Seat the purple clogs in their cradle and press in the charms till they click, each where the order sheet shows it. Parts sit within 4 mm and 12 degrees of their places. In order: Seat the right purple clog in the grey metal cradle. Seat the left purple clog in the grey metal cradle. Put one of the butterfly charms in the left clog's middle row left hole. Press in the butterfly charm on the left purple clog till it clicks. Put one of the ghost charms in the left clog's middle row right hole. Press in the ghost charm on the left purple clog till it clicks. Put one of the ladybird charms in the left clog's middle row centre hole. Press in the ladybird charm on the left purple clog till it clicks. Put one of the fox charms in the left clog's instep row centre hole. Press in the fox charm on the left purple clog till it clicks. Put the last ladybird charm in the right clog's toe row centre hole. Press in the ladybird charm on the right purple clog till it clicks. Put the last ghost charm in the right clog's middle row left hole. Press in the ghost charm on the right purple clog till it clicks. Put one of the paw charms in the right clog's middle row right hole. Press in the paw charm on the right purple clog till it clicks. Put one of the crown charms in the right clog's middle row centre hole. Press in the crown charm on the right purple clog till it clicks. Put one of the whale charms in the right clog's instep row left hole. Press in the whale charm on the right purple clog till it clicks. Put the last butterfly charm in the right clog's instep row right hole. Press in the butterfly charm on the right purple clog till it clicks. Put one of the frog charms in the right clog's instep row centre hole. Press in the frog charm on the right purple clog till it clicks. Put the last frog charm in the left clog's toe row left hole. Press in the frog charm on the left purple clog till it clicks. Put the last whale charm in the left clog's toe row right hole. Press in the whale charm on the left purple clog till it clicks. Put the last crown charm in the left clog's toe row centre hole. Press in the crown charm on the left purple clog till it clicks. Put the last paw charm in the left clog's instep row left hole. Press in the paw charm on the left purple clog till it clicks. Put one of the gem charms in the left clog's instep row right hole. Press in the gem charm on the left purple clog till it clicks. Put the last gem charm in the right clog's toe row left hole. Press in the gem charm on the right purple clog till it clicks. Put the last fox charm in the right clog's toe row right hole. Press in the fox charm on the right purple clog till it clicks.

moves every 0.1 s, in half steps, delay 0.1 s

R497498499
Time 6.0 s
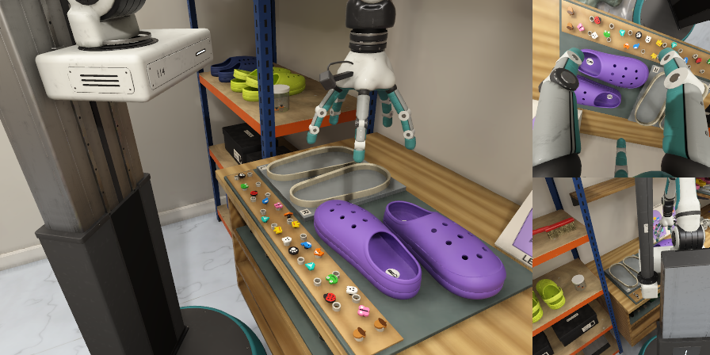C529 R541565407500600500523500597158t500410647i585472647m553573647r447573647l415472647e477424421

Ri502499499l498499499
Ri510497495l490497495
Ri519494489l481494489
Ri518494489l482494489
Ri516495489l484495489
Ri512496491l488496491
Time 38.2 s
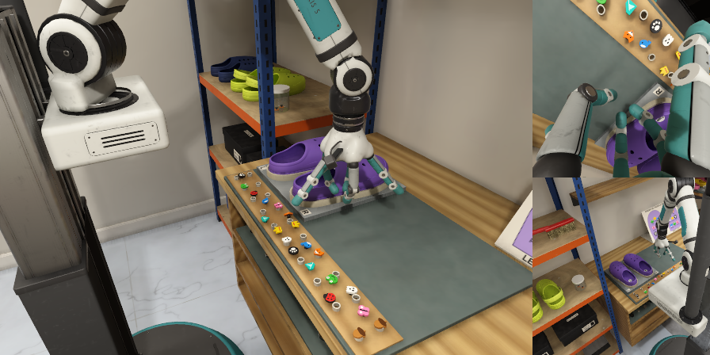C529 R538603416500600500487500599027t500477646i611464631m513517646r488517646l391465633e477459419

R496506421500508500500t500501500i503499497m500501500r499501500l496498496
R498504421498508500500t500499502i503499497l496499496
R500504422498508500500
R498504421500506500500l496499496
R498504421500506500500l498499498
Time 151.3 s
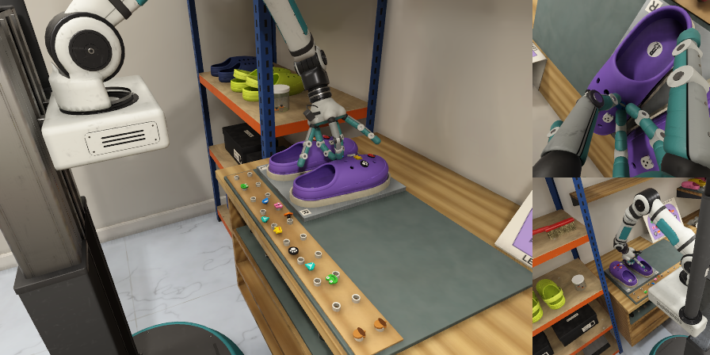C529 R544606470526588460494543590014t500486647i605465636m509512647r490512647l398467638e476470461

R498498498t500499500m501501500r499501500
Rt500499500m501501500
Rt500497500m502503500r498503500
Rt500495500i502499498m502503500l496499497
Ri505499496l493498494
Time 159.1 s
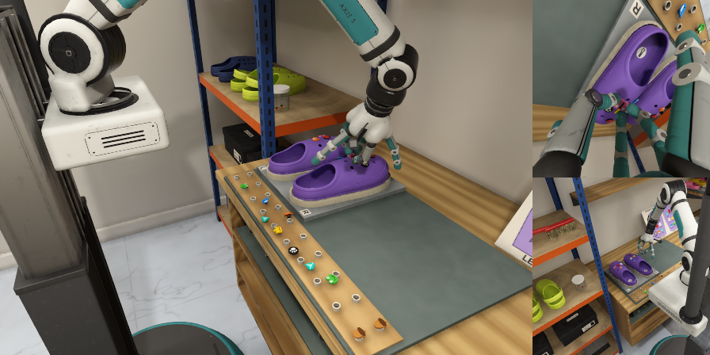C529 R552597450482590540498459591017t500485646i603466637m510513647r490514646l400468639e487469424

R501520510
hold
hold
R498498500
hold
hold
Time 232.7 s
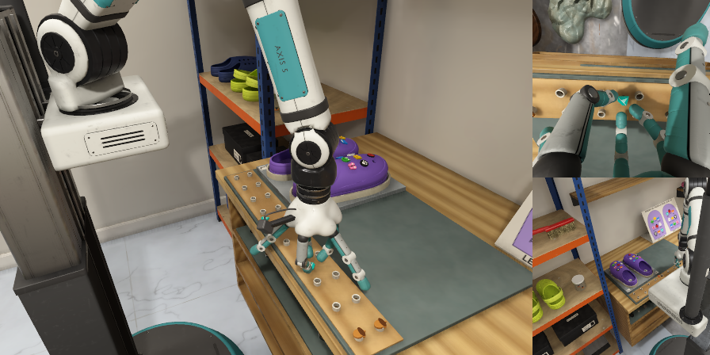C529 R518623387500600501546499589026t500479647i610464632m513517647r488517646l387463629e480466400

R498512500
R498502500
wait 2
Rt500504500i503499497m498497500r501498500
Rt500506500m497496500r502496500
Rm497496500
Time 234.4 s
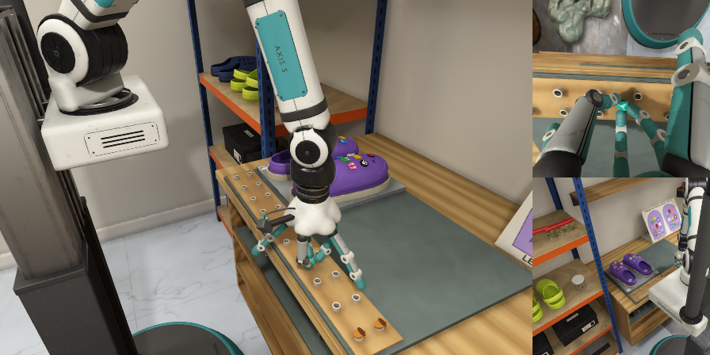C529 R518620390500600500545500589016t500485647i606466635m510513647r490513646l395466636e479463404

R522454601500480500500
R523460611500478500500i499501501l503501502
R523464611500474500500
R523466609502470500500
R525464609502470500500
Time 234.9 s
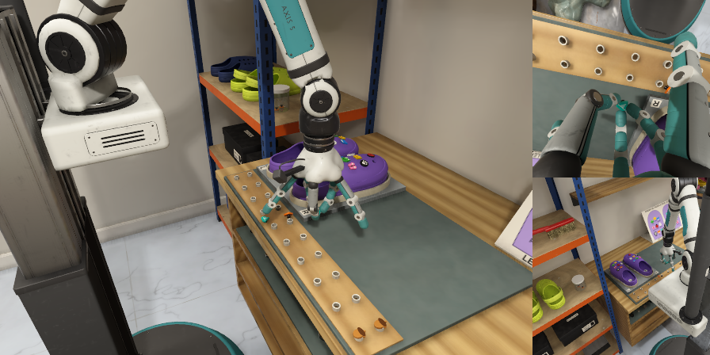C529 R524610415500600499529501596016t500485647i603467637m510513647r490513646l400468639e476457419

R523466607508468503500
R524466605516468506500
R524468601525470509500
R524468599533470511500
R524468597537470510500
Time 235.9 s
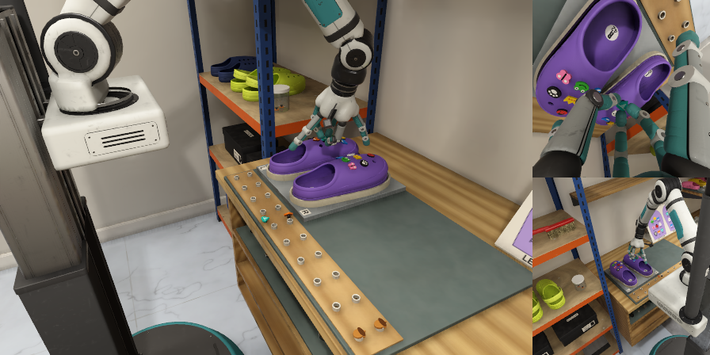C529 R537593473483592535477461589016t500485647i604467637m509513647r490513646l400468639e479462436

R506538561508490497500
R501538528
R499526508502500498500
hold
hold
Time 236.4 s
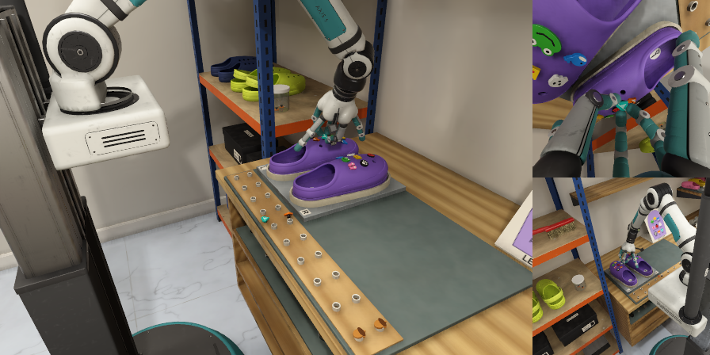C529 R539600488480590540469456584016t500485647i604467637m509513647r490513646l400468639e484469443

hold
hold
R498500496
hold
hold
hold
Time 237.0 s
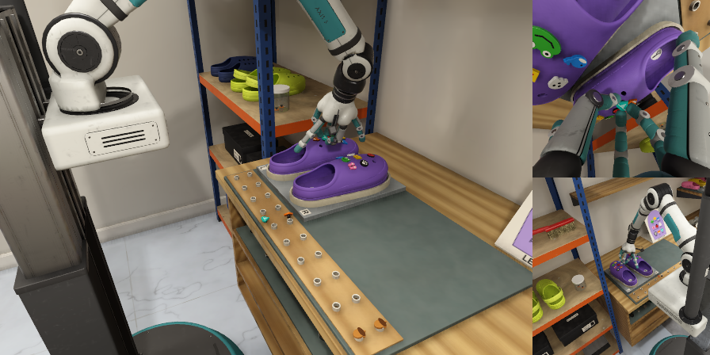C529 R539601488481589540469455584016t500485647i604467637m509513647r490513646l400468639e484470443

R496504498500502500500
R494510499500506500500
R492518503500508500500
R489522507500510500500
R491518507
R494510503
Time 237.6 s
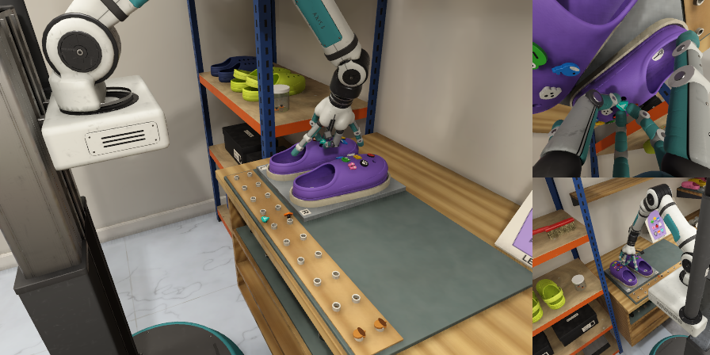C529 R537605489483589541474456586016t500485647i604467637m509513647r490513646l400468639e485471444

R498504500
hold
Rm498498499r503497498
hold
hold
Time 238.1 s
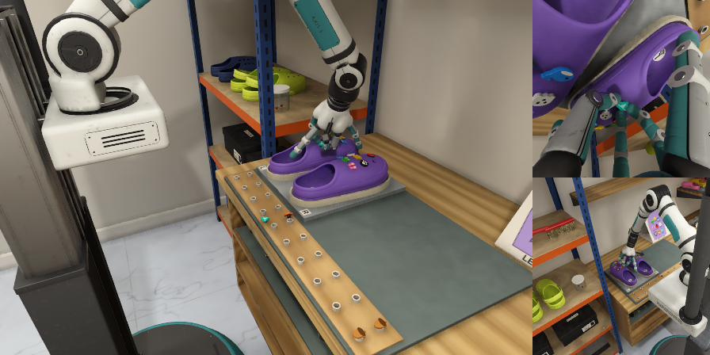C529 R537606489483589541475456586016t500485647i604467637m509513647r490513646l400468639e485471444

hold
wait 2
R498498498t500502499m499499499r501498499
Rt500499500m500499500r500499500
Rm500501500r500501500
Rm501501500r500501500
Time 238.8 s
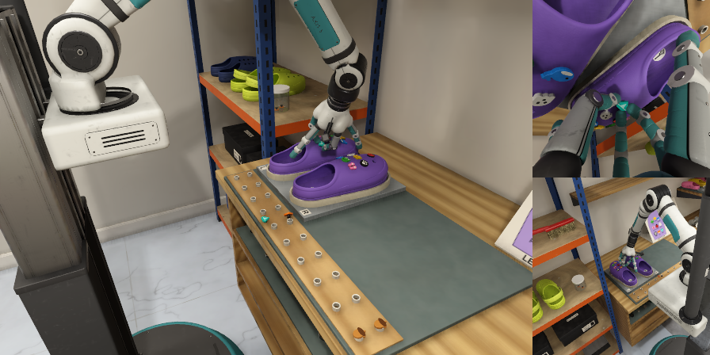C529 R537606489483589541475456586017t500484647i604467637m510513647r490514647l400468639e485471444

Rt500499500r499501500
Rm501502500r499501500
Rt500497500m502503500r498503500
Rt500496500i502499498l497499498
Ri505498496r499501500l493498495
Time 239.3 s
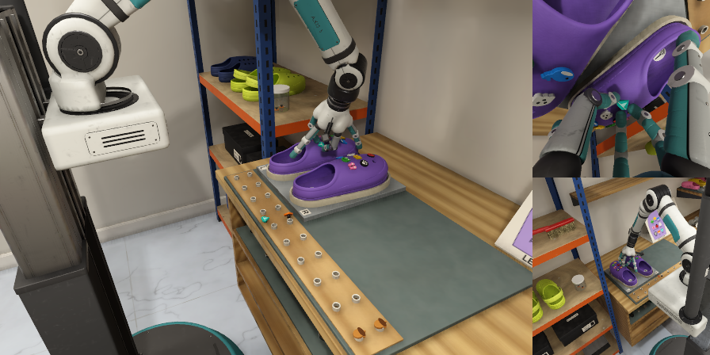C529 R537606489483589541475456586021t500482647i604467637m511515647r488515647l400468639e485471444

Ri506498494l490497493
Ri506498495l491497493
Ri504498496l494498495
Ri503499497l497499497
Rl498499498
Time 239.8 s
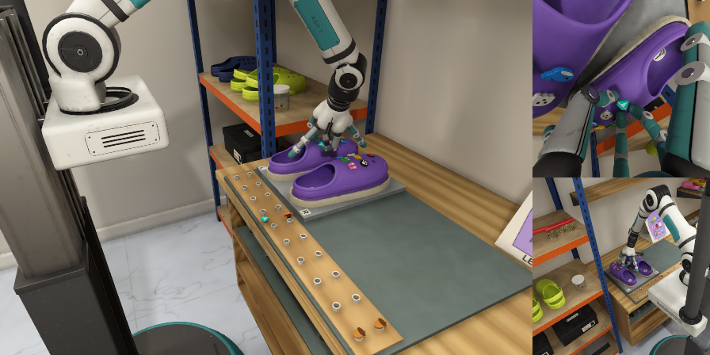C529 R537606489483589541475456586026t500479647i612464630m513517647r487517647l389464631e485471444

Ri503499497
Ri502499498l497499497
Rl499500498
R498490498i504499497
R498478496l498499498
R496474504500500502500i502499498l498499498
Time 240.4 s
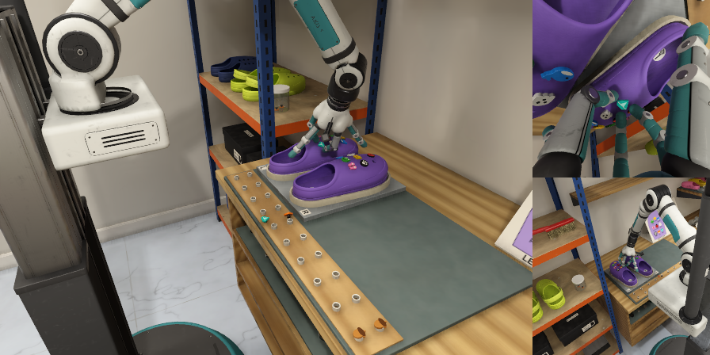C529 R537605489483590541475456586026t500479647i611464631m513517647r487517647l390464632e484470444

R490480515
R488492519500498502500l498500498
R493502513l499500499
R495510506
R496514504
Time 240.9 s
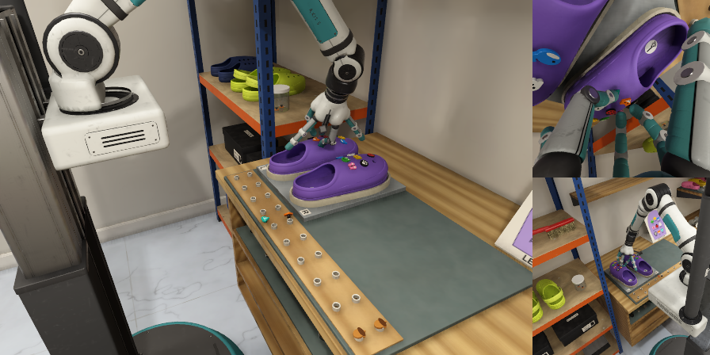C529 R535602493482589541475456586026t500479647i613463629m513517647r487517647l388464629e483469445

R493518505
R491520509
R491520511t500495503
hold
Rt500492505
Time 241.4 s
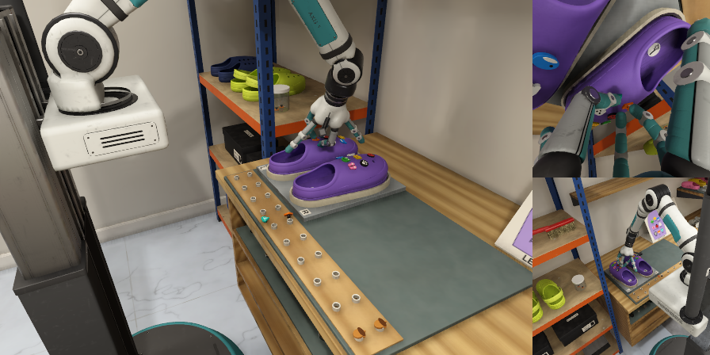C529 R535604493482590540475456586022t500485643i613463629m513517647r487517647l388464629e484470446

Rt500490505
Rt500489506
R491506509t500493504m499499500r501500500
R493492507t500492505
R492472497499512508500t500492505
R491448485492536515500
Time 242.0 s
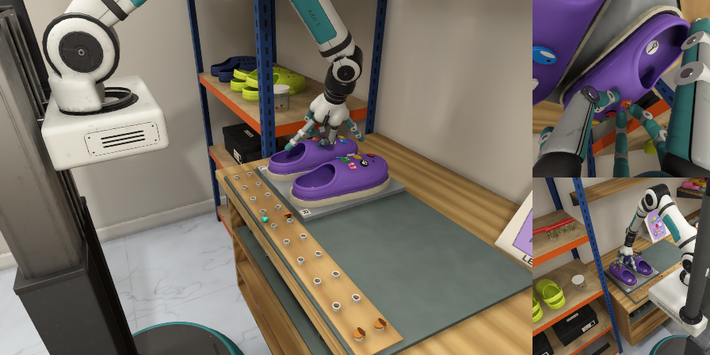C529 R535603494482590540476456587025t500479647i613463629m512517647r488517647l388464629e483470446

R485440466486558523500t500501500
R473454449479570526500t500504498
R466478440473576523500
R465498444470578521500
R467508450470578517500t500501499
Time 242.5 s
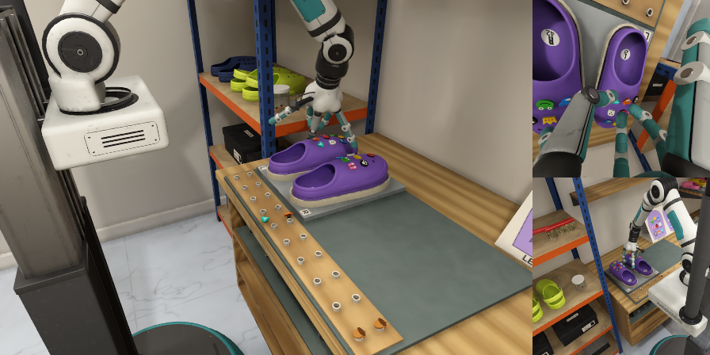C529 R528593481487594532545477586025t500479647i613463629m512516647r488517647l388464629e473457441

R470512457471576513500
R472514459473574509500
R474514461475570508500
R473512465476570504500
R473512465478570502500
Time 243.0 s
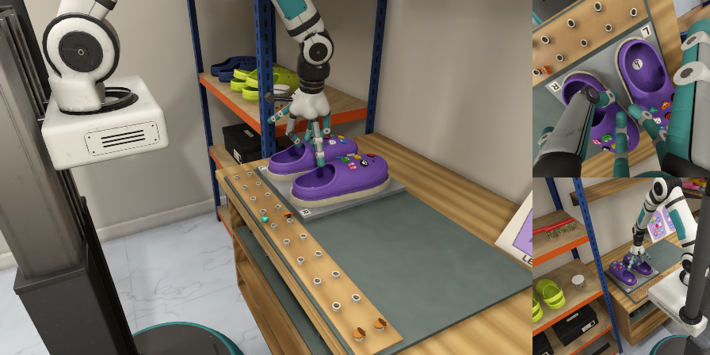C529 R522596471494599516589498546024t500480646i613463629m512516647r488517647l388464629e468453441

R475512465482572500500
R476512463484572500500
R472514461486578501500
R470516459488586499500
R470516455492592499500
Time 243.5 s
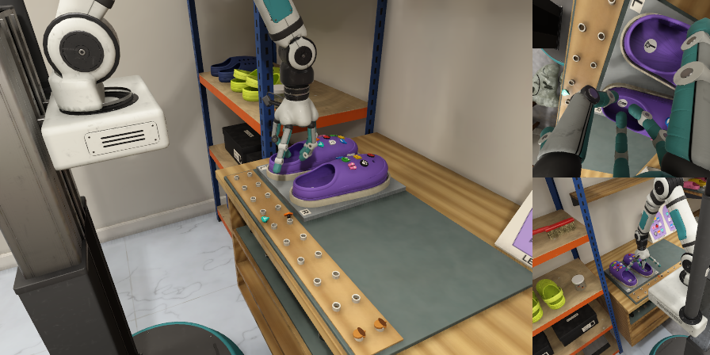C529 R515601461499600502598501478024t500480646i613463629m512516647r488517647l388464629e465451441

R469516451496594500500
R467518448500594500500
R465518450500594500500
R465518448500594500500
R463520446500592500500
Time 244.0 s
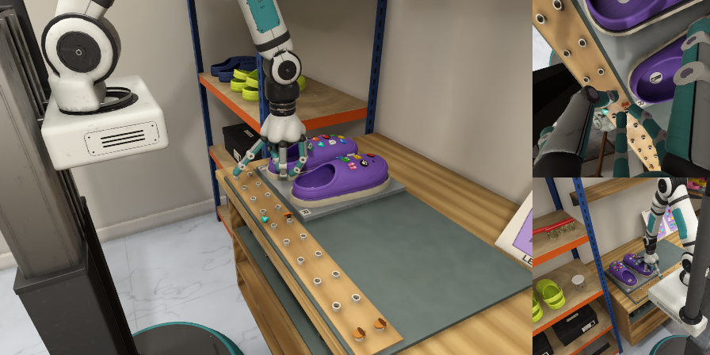C529 R506606448500600500545500411024t500480646i613463629m512516647r488517647l388464629e465450437

R462522442500588500500
R460526440498586500500
R462534442498578500500
R463542448500566500500
R474542463500542500500
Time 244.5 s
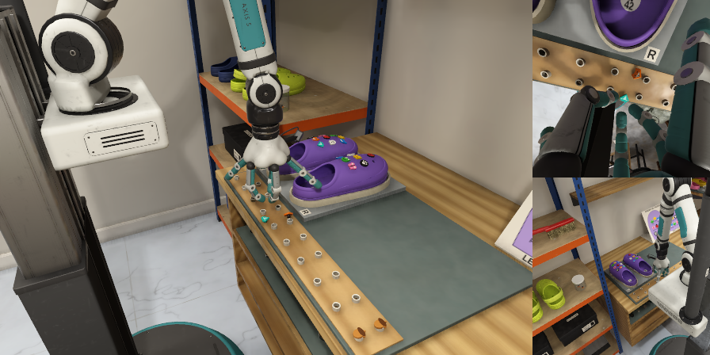C529 R496614433500600500468500405024t500480646i613463629m512516647r488517647l388464629e469452430

R488538481500516500500
R495524493
R498508498
hold
hold
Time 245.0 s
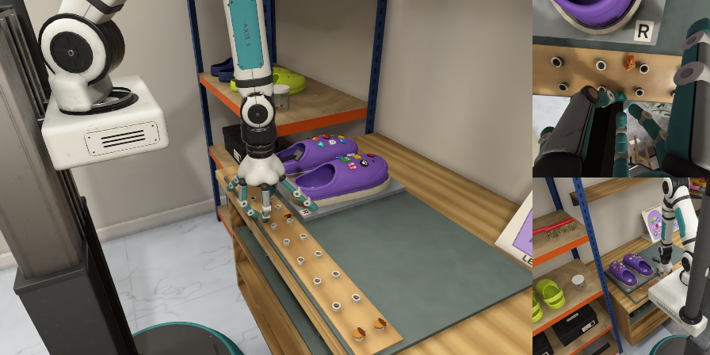C529 R494621429499600500456500410024t500480646i613463629m512516647r488517647l388464629e476458427

R502508498500502498500
R504518496
R504522496
R500522498
R498514498
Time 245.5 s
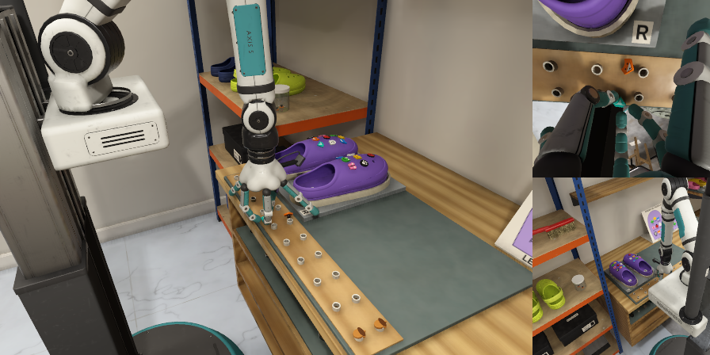C529 R495624429500600500455500410024t500480646i613463629m512516647r488517647l388464629e479461427

R500504498500500500500
hold
R498498500
hold
hold
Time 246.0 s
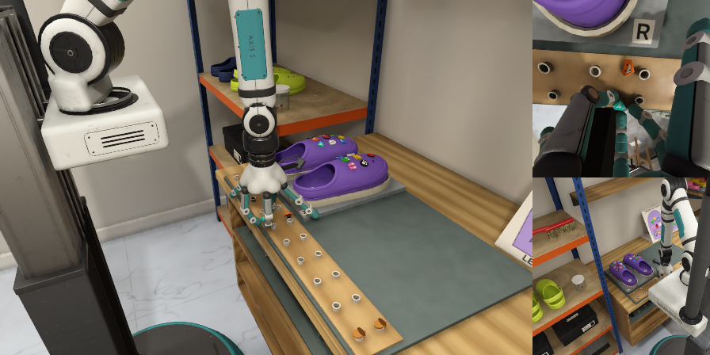C529 R495626429500600500455500411024t500480646i613463629m512516647r488517647l388464629e481462427

Rt500501500m499498500r501498500
Rt500505500m497495500r503496500
Rr503496500
Rt500505500m496495500r503496500
Rt500505500m497496500r503495500
Rt500502498m498498498r501498498
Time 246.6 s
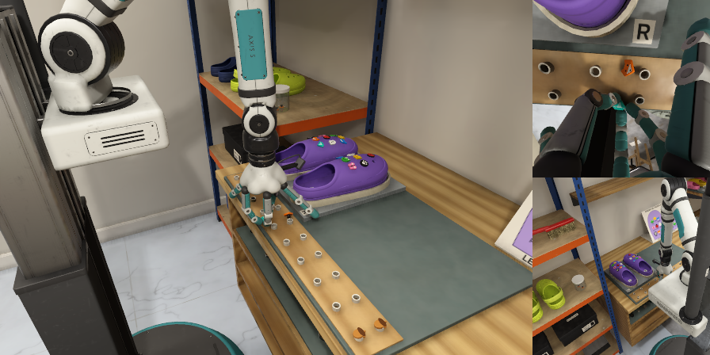C529 R495626429500600500455500411015t500484647i613463629m509512648r491513647l388464629e481462427

R498496498t500503497i497501502m497497497r502497497l505501504
R498484498i496502504l506502505
R500464500500498500500i495502505l506502505
R506440505500482500500i494502505l506502505
R515422512500464500500i496501503r503498499l506502504
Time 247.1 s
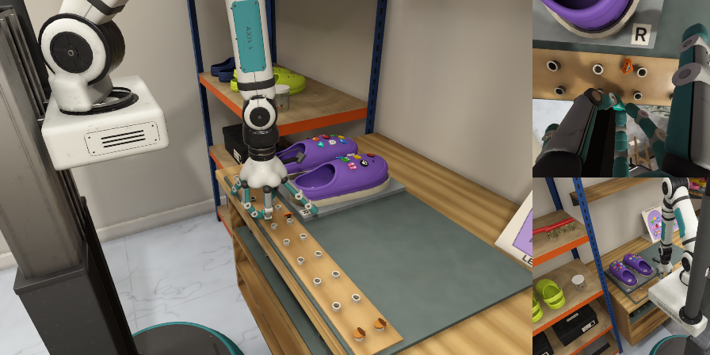C529 R495620429500600500457500410014t500484646i608465633m508511647r490512646l393465634e477459427

R534426526500446500500i497501502l506502504
R550442539500430500500i497501502
R560462546500422500500t500503499i496501503m498498498
R564476547500420500500
R562484546500416500500
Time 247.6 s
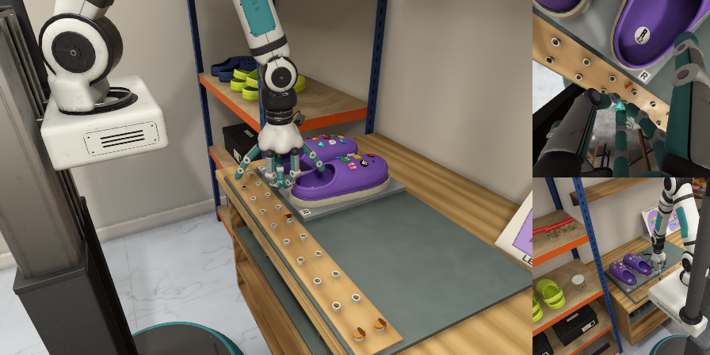C529 R507605438500600500516500401014t500484646i602467638m509512647r491513647l400467639e465449431

R560486546500414500500
R558488544500414500500
R556488542500414500500
R556488542496412502500
R556488544490412503500
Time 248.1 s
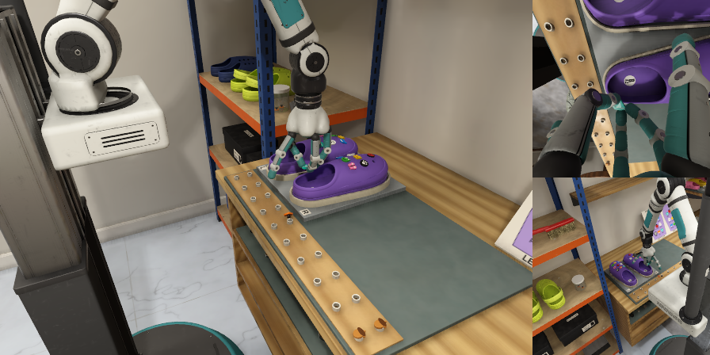C529 R523602451500600499583500444014t500485646i601467639m509512646r491513647l400467639e469453436

R556490546485414507500
R556490544483414508500
R556488544481416510500
R556488544480418514500
R558488546480418518500
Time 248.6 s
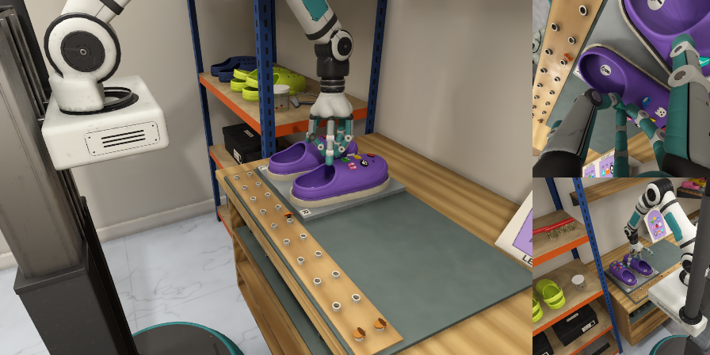C529 R539599463498598483598505521014t500485646i601467639m509512646r491513647l400467639e475461446

R561488548482420520500
R565488551486424521500
R567490551490428521500
R568500547494436521500m499497499r503497498l501500501
R562510540498446518500
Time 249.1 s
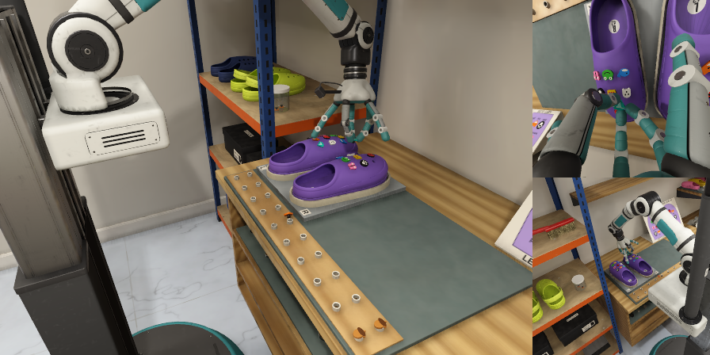C529 R557596477497595467557528577014t500485646i601467639m509512646r491513647l400467639e483476457

R542522522499468510500
R518526502500488502500
R503516494
R498504496
hold
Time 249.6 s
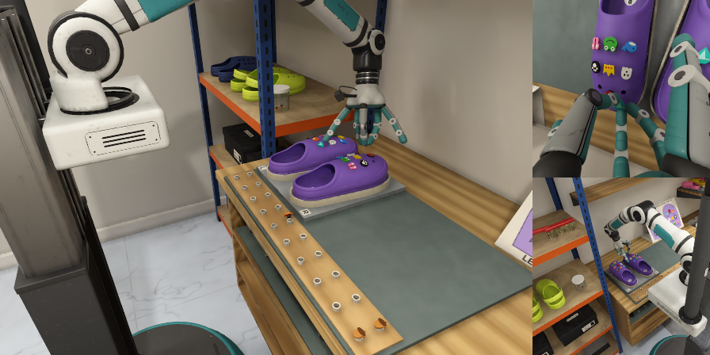C529 R564601480497594466538532587014t500485646i601467639m510511647r491513647l401467640e489489461

hold
R494504495500498498500
R490512495498496496500m497498498
R488520495497494494500
R488524495495494493500
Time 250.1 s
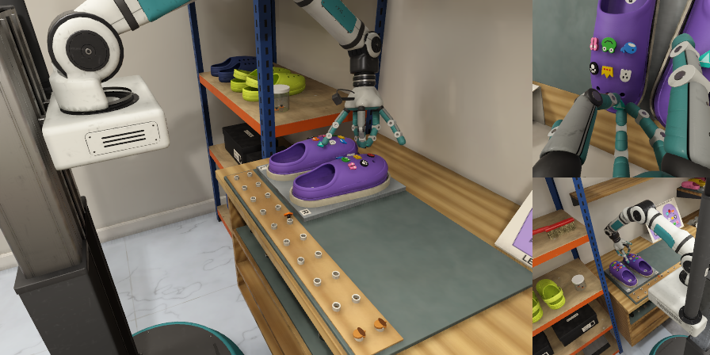C529 R563604480500594465537532587014t500484646i601467639m509511647r491512647l401467640e488488461

R493520493
R497514494
hold
R498500496
hold
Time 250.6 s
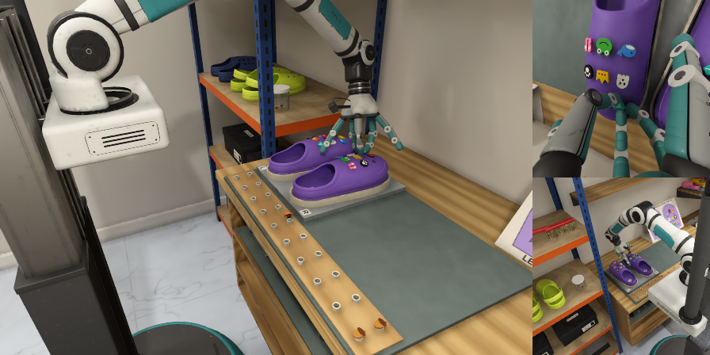C529 R562608479503593463536533587014t500485646i601467639m509511646r491512647l401467640e488489463

hold
Rt500502499m499499499r501499499
Rt500499500m500499500r500499500
R498498498m500501500r500501500
Rt500499500m500501500r500501500
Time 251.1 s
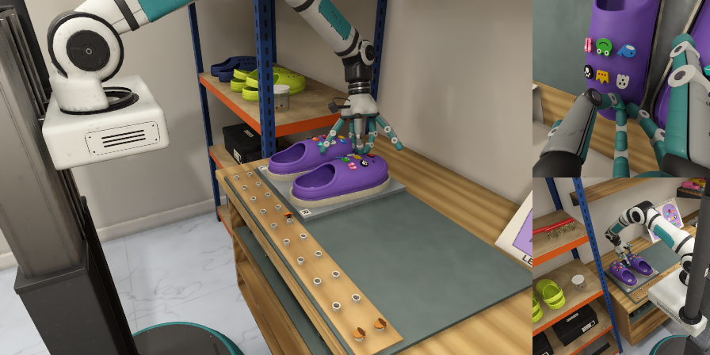C529 R562608479503593463536533587015t500484646i601467639m510512647r491513647l401467640e488489463

Rt500499500m501501500r499501500
Rt500498500m501501500r499501500
Rt500496500m502502500r498502500
Rt500497500i501500499m502503500r498502500l499500499
Ri506498496l494498495
